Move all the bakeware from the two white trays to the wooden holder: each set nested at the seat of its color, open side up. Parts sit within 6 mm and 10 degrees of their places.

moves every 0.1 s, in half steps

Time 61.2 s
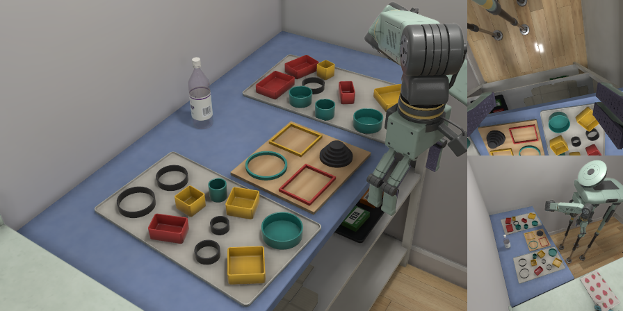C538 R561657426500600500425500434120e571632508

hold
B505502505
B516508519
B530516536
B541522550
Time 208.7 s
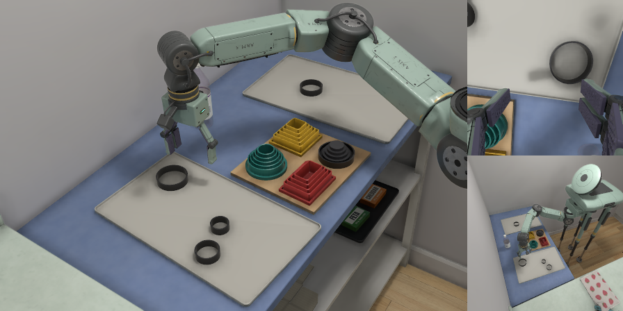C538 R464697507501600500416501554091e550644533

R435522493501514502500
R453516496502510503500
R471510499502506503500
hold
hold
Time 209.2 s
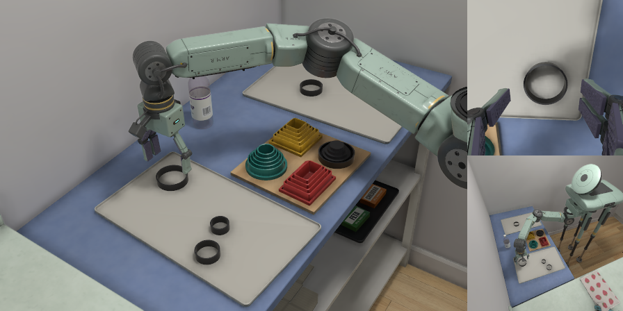C538 R453701506501600500420500560091e540647525

hold
hold
R500514500500502500494
R501526502
R499536503
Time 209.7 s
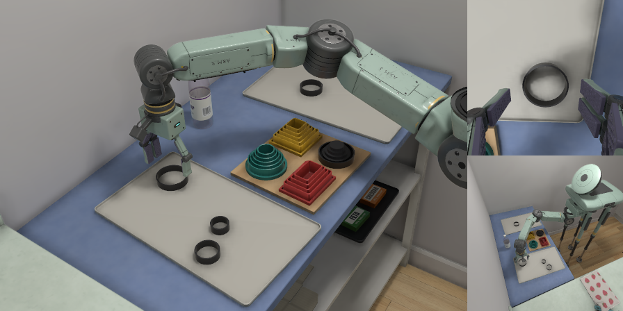C538 R453704506500600500421500561088e541648526

R498536501
R500530500
R501520502
hold
hold
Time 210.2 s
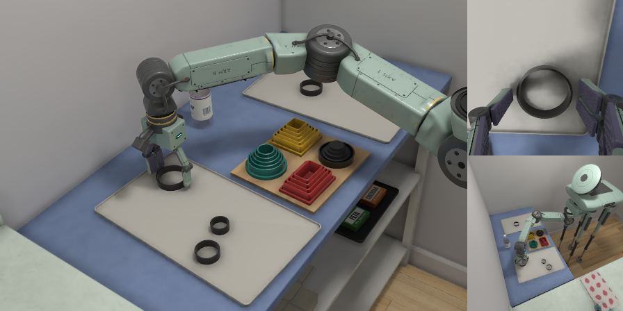C538 R453710506500600500421500561085e541651527

hold
hold
R499500498500500500480
hold
hold
hold
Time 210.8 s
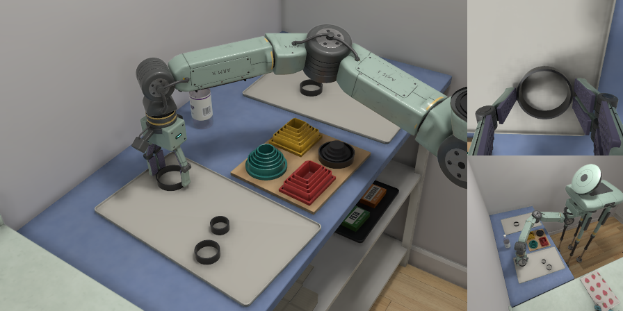C538 R453710506500600500421500561075e541651527

hold
hold
hold
R500500500500500500504
hold
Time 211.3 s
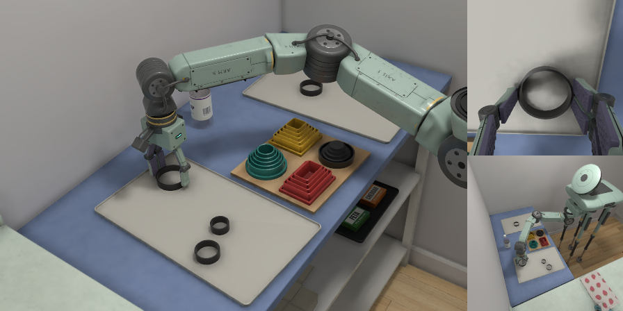C538 R453710506500600500421500561072e541651527

hold
R500498500
R501482502498500501500
R505464501
R527444502
R552436506
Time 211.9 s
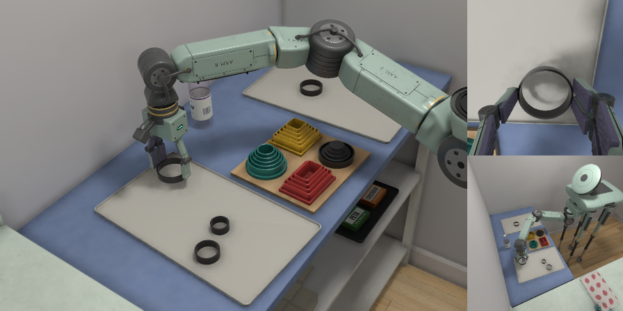C538 R455703506500600500421500561072e543648528

R577446512
R592462513
R599474513e582482551
R603478512e585498552
R604484514e587500548
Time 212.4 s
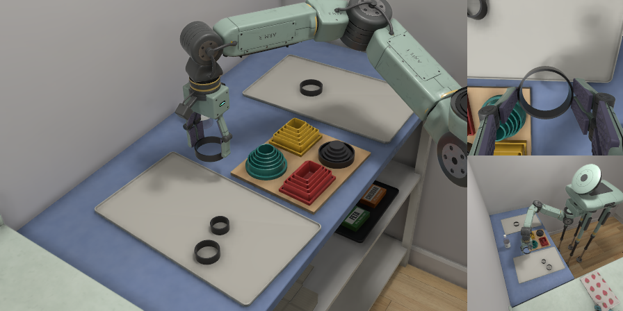C538 R479693509499600500421499561072e564641541

R604490514
R606494513
R606498513
R606500513
R606502513
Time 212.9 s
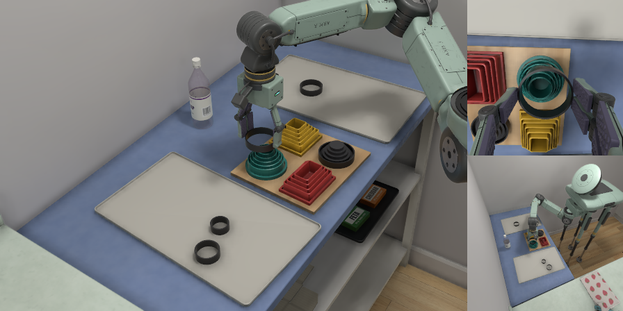C538 R508691513499600500421499561072e590639550

R606502513
R604500514
R606500513
R602502514
R593510511e599514487
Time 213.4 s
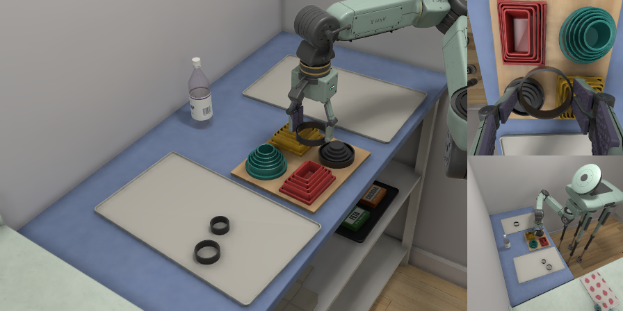C538 R536691517499600500421499561072e619643551

R578516509e587510482
R550520505e556510488
R523522503
R508516502
hold
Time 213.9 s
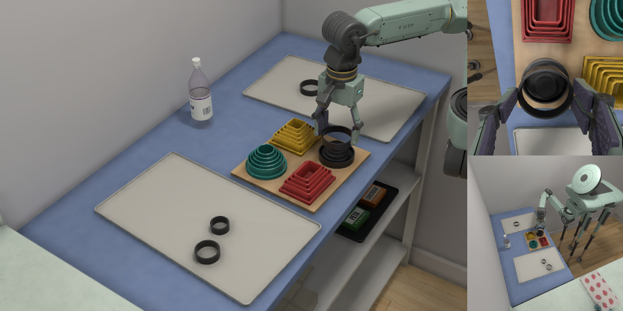C538 R548696518500600500421500561072e632646549

hold
hold
R497518499
R496534500
R498538501
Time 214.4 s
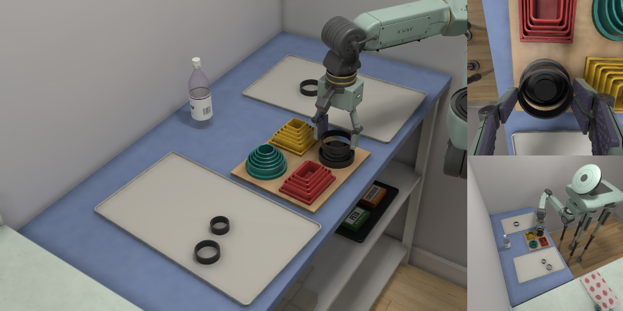C538 R547700518500600499421500561072e632647550

R500532500
R500526500
R500520500
hold
hold
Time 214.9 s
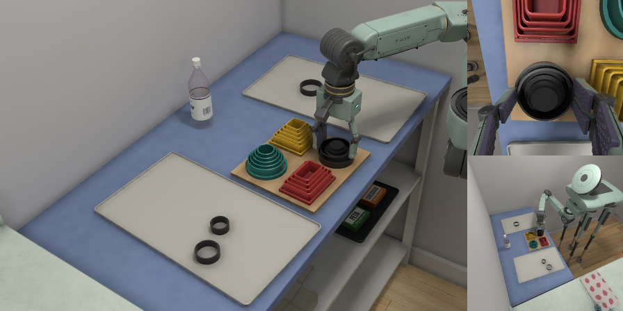C538 R547705518500600499421501561072e631649550

hold
R503498501503500501500
R503492501
R500490500503500501500
hold
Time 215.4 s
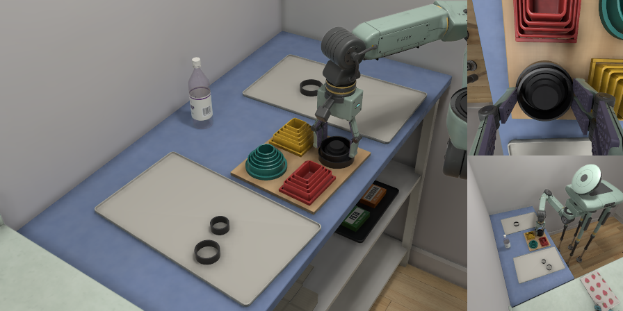C538 R547704518500600500421499561072e632649550

hold
hold
R501502502498500501500
R502506503497500499500
R502510503
R502510503
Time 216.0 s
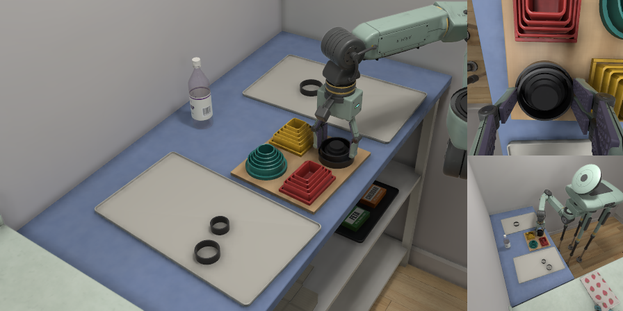C538 R547705518500600499421500561072e632650550

hold
R501502502
hold
hold
R501500502502500499510
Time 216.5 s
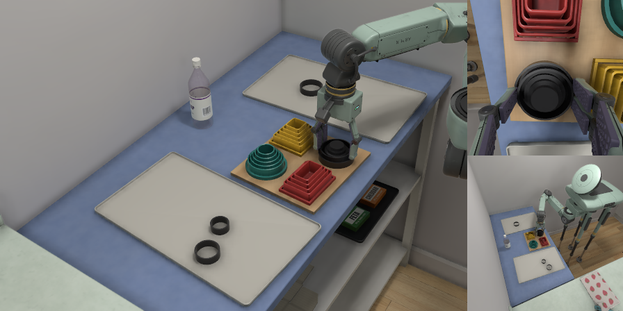C538 R547706518500600499421500561072e632650550

R501500502502500499509
hold
hold
hold
hold
R500496500
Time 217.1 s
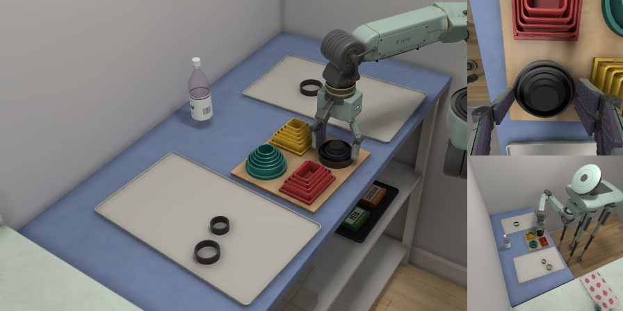C538 R548706518500600500421500561081e632650550

R500482500
R500464504
R498444527
R494436552
R494454579
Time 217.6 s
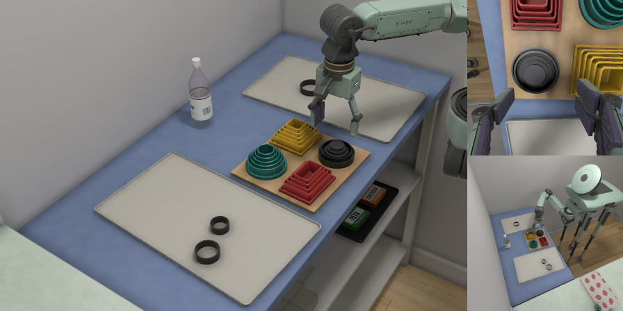C538 R547694526500600500421500561081e633646549

R492480596
R490496607
R490502607
R491506608
R491510606
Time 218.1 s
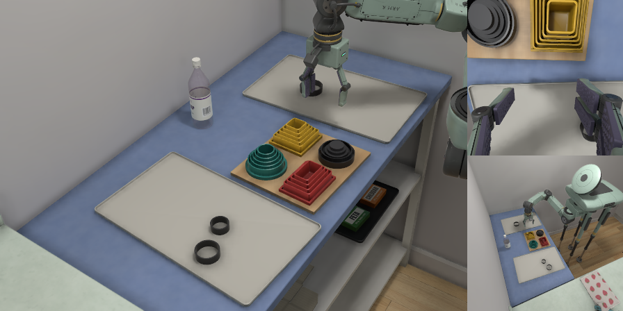C538 R544693554500600499421501561081e633650550

R490514604
R490520607
R490522604
R489520602
R491518594
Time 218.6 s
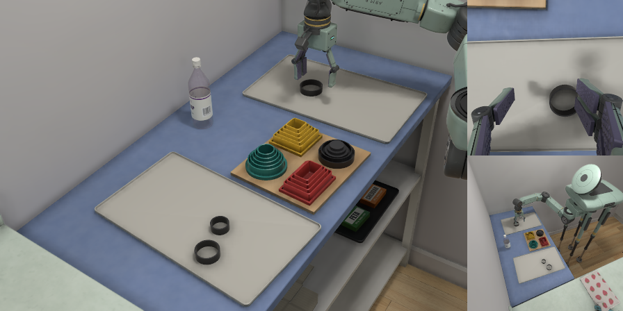C538 R542697582500600499421501561081e626654553

R493516581
R494512560
R496510540
R495506519
hold
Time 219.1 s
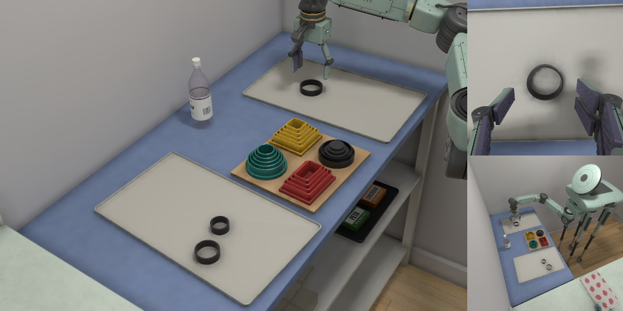C538 R541700594500600500421500561081e620656555

hold
hold
R500514500502500499493
R502528499
R502538499
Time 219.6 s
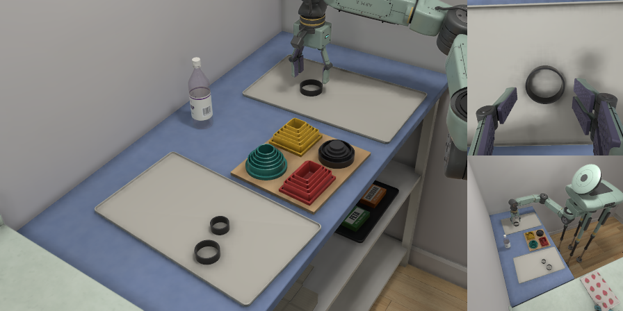C538 R541704594501600501421500561074e621657555

R500538500
R500532500
R500520500
R500508500
R500502500
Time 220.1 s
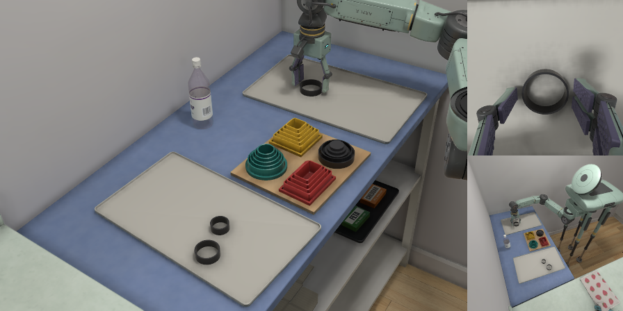C538 R541710594501600501421500561074e622661555

hold
hold
R500500500501500502480
hold
hold
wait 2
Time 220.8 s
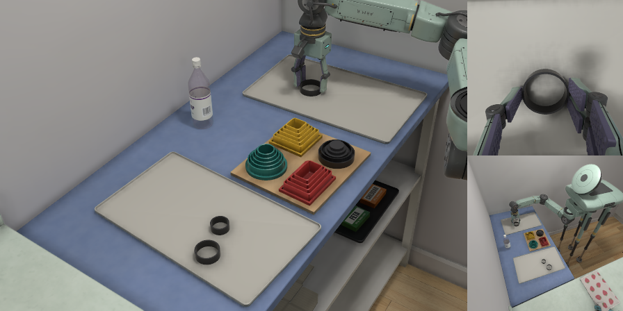C538 R541710594500600501421499561061e622661555

hold
hold
R500500500499500498504
hold
hold
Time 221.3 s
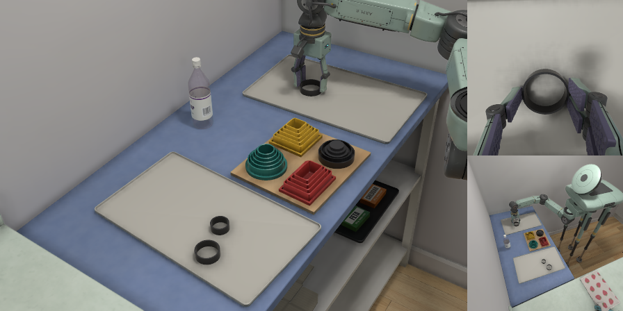C538 R541710594501600501421500561061e622661555

R500492500498500501500
R500474500
R500454484499500503500
R504440456
R508444428
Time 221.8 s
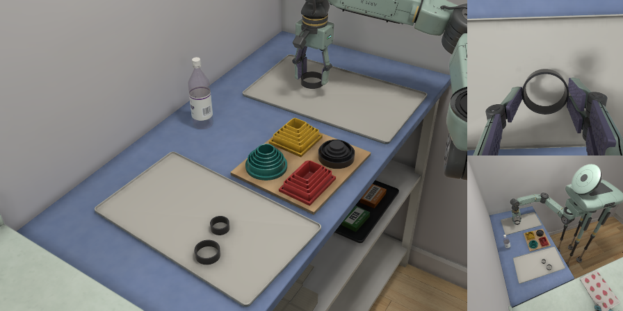C538 R541699587499600501421499561061e623657554

R510460408
R509476399
R509482394
R510482393
R511484391
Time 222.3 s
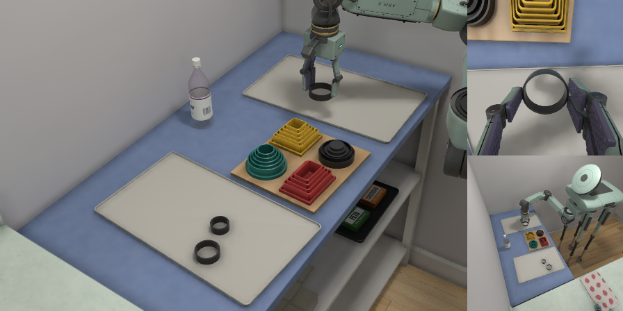C538 R544693563499600501421498561061e632651551

R510486393
R509490394
R509494392
R508498390
R510502396
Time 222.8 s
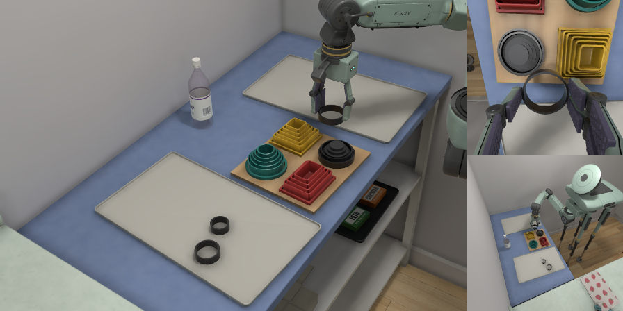C538 R547691531499600501421499561061e634647548

R507510407
R505518431
R502524461
R500520484
R500510496
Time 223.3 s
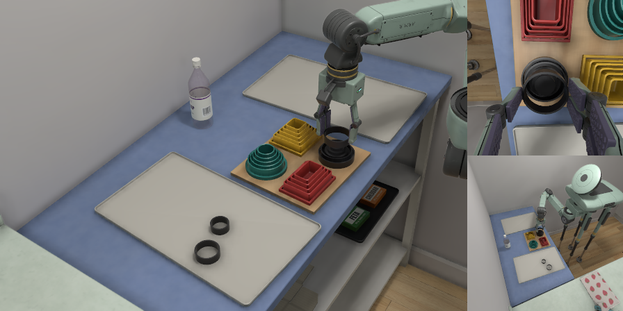C538 R548695518499600500421500561061e632645549

hold
hold
R500514500
R500528500501500497500
R500532500
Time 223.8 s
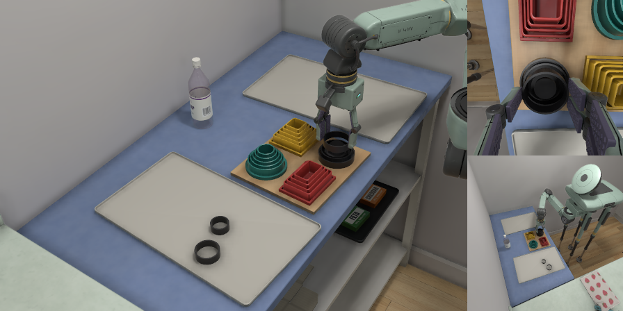C538 R548698518500600500421500561061e632647549

R499526498
R500522500
R500516500
R500508500
R500502500
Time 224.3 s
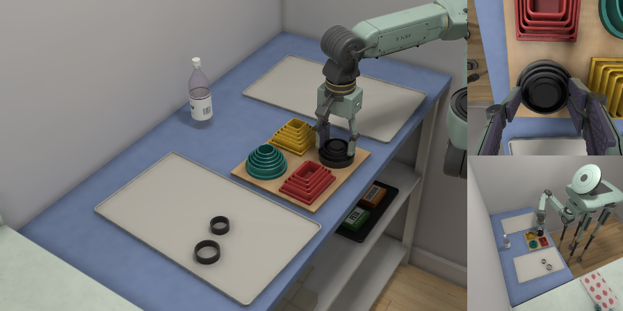C538 R548704518500600500421500561061e632648550

hold
hold
R500500500500500500510
R500500500500500500509
hold
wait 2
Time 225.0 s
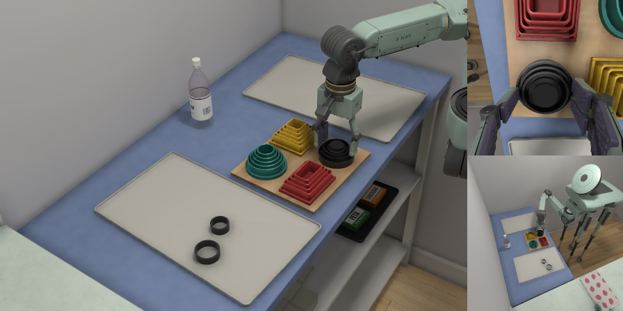C538 R548704518500600500421500561070e632649550

hold
R500490500
R499472498498502501500
R486458488499508503500
R463452466500520500500
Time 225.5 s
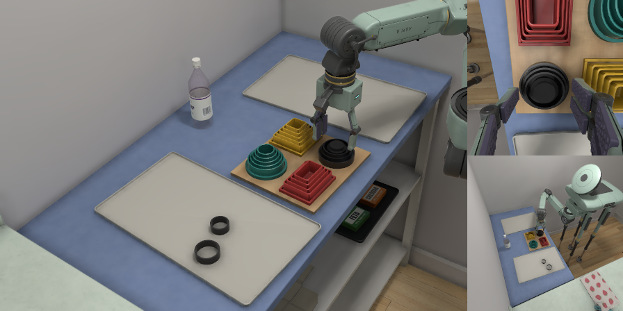C538 R545697516499600500424500565070e631646549

R444460445500528500500e416454504
R429476433500530500500e392474511
R424490429500530500500e377496513
R426496428500530500500e378498503
R425498426498530501500e379504496
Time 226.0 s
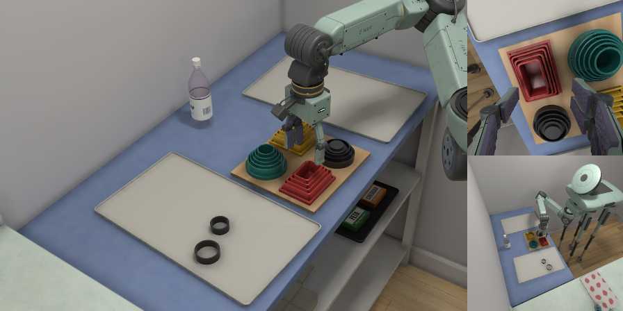C538 R526692497500600500445500583070e602639551

R425500426498530501500e382502487
R424506429499530503500e385510480
R424508429501530502500e391504470
R427510429500530500500e395510465
R427510429499530503500e399518460
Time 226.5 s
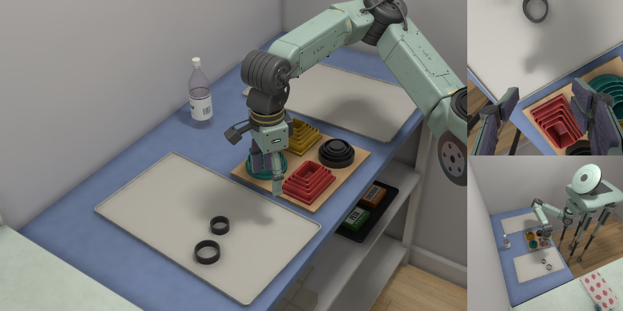C538 R506694478501600500471500596070e570640544

R424514429499530503500e406508452
R423516427498530501500e414496442
R426514428498530501500e422490437
R425514431499530503500e426498435
R427512434501528502500
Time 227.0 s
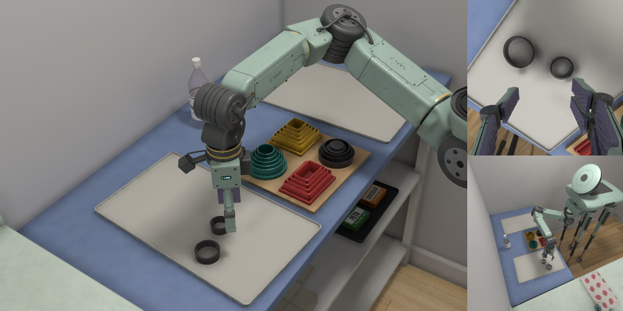C538 R485698458501600500498500600070e546641528

R436512440501526502500
R451510453499520503500
R465506470499514503500
R480504486499508503500
R492502495
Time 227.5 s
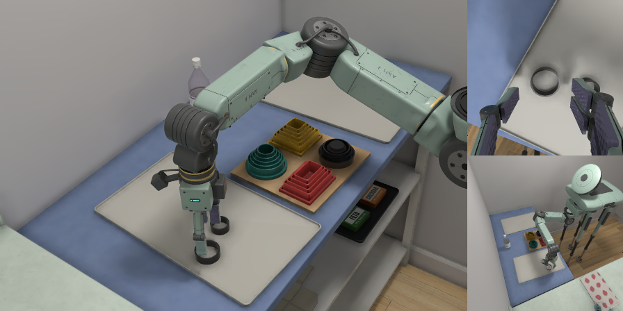C538 R475699448500600500513500599070e535641516

hold
hold
hold
R498514501499500498493
R499528503
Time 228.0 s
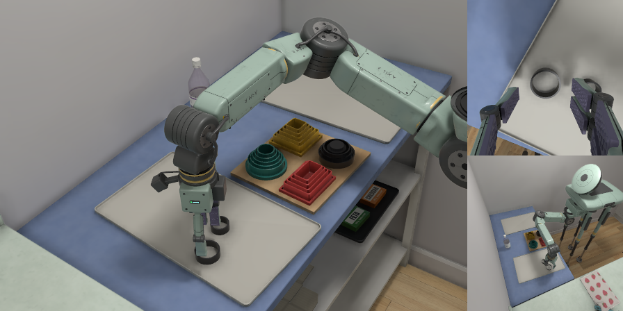C538 R475702448500600500513500599068e535642516

R499536503
R500536500
R500530500
R500522500
hold
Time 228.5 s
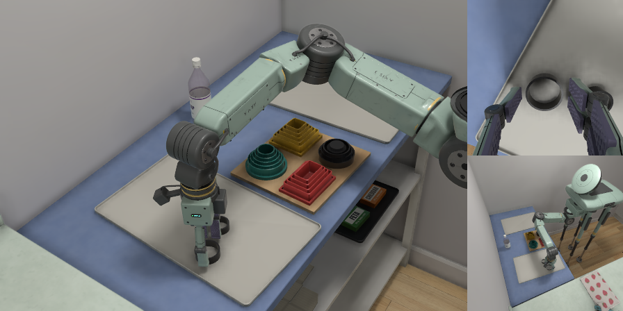C538 R475709449500600500513500599063e534646517

hold
hold
R500500500500500500480
hold
hold
hold
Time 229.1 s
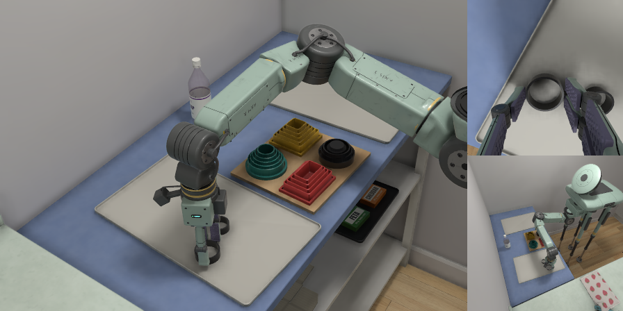C538 R475709449500600500513500599050e534646517

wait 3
R500500500500500500504
hold
hold
R500490500
R500472500
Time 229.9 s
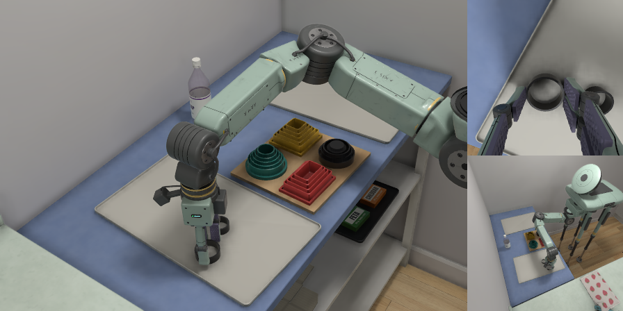C538 R475709449500600500513500599050e534645517

R512454512501502502500
R533442531e530486531
R554448551500500500500e543504556
R566468563e556504566
R576480571e570498570
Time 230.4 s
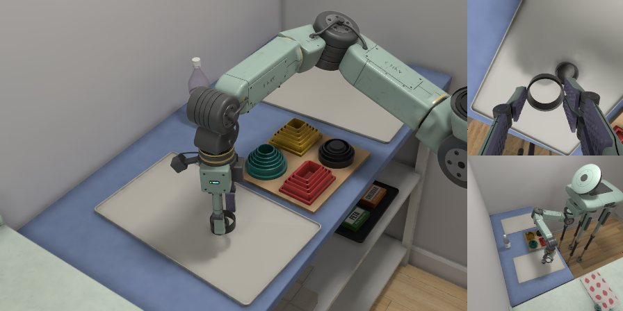C538 R483697457499600500513500599050e544643528

R577486573
R578488575
R577488573
R577488573
R577492573
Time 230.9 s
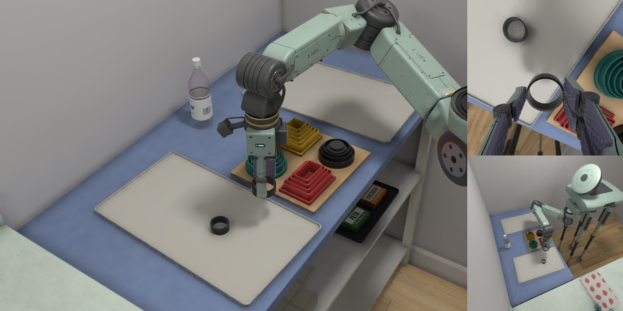C538 R504693476499600500513500599050e568642544

R577494573
R579498576e609508534
R578500575
R577500573
R578500575
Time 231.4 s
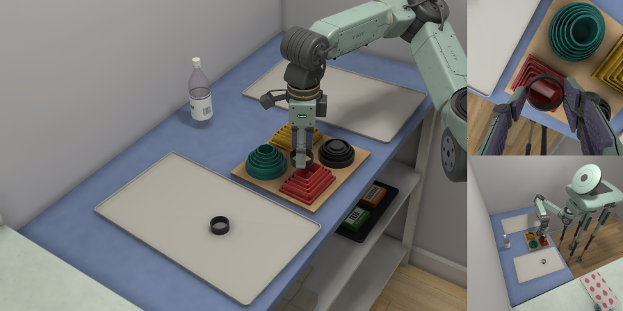C538 R527692499499600500513500599050e598647554

R577502573e615520505
R574504568e616502491
R565506561e610490481
R549510547e580498482
R532516530
